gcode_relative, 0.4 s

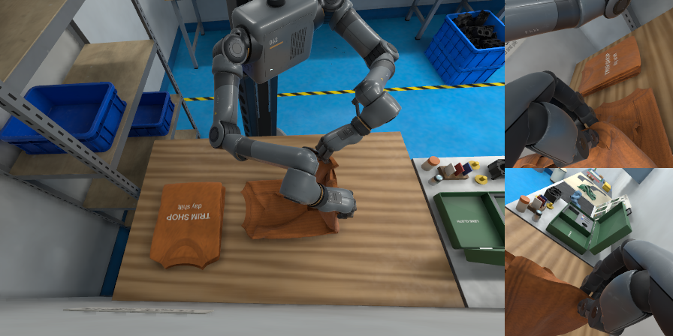R 682 -231 272, 11 14 -98, 62 77 18, 1, tips 18 43 121, 25 61 126, 6 61 126, -13 51 121. L 517 -133 271, -4 -18 -98, 20 96 -18, 0, tips 17 -45 120, 25 -61 125, 6 -60 125, -13 -53 121. Base. Camera 759 -529 957, -44 21 -87, 55 83 -8

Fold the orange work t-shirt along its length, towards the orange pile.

T1 G91 G1 X-24.1 Y-38.9 Z-39.3 A0.9 B-0.7 C-0.8 S0.0
T2 G91 G1 X-23.3 Y-36.2 Z-40.7 A-1.4 B0.3 C1.0 S0.0
